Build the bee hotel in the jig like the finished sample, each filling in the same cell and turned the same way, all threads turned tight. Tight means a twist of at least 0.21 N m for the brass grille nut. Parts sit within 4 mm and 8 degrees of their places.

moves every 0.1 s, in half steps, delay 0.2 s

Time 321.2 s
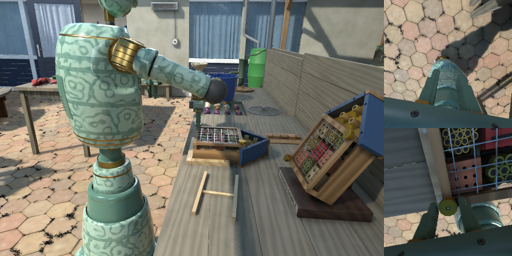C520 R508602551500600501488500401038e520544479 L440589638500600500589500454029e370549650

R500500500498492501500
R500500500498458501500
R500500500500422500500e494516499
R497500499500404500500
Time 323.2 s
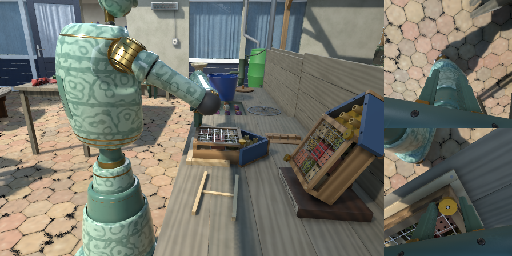C520 R508602551500600500518500598038e514557479 L440589638500600500589500454029e370549650

hold
hold
hold
R500500500500500500462
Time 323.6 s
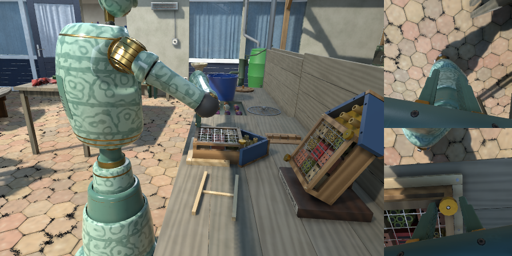C520 R508602551500600500492500600038e514557479 L440589638500600500589500454029e370549650

hold
hold
hold
R500500500500522500500
R500500500499558498500
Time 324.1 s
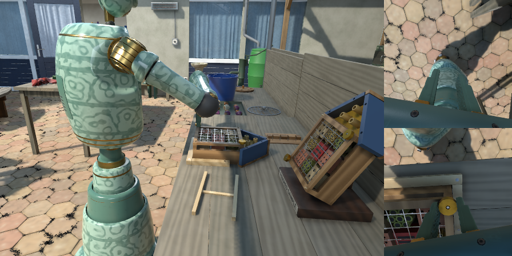C520 R508602551500600500492500600028e514557479 L440589638500600500589500454029e370549650

R500500500499586498500e507490500
R500500500500594500500
R500500500500594500500
R500500500500594500500
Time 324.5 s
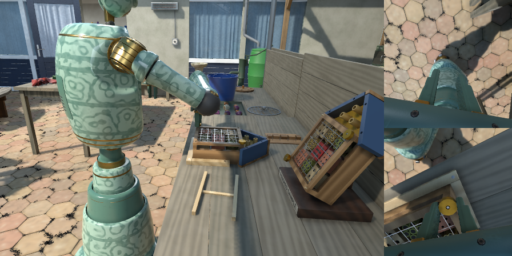C520 R508602551500600500545500589028e515555479 L440589638500600500589500454029e370549650

R500500500499596498500e504490499
R500500500499596498500
R500500500499582498500
R500500500502560499500
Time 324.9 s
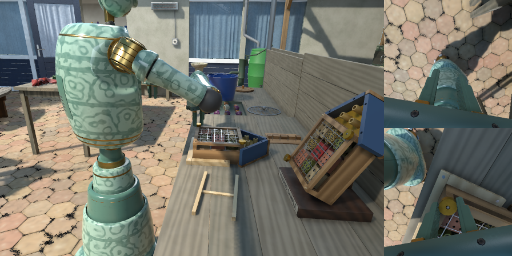C520 R508602551499600499592501539028e516552479 L440589638500600500589500454029e370549650

R500500500502546499500
R500500500500540500500
R500500500499540498500
R500500500499540498500
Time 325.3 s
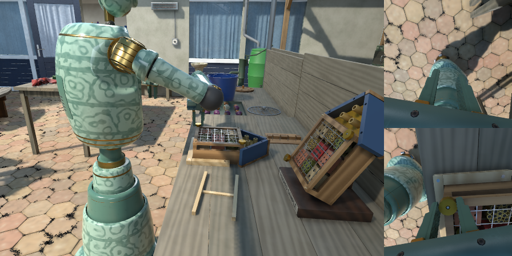C520 R508602551499600500600501497028e517550479 L440589638500600500589500454029e370549650

R500500500500540500500
R500500500500540500500e500502500
R500500500499540498500
R500500500499540498500
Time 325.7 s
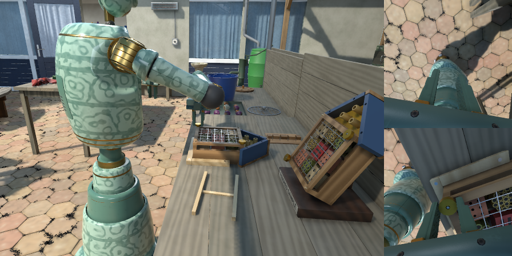C520 R508602551499600499596501471028e518550479 L440589638500600500589500454029e370549650

R500500500501540497500
R500500500501540497500
R500500500500536500500
R500500500500490500500
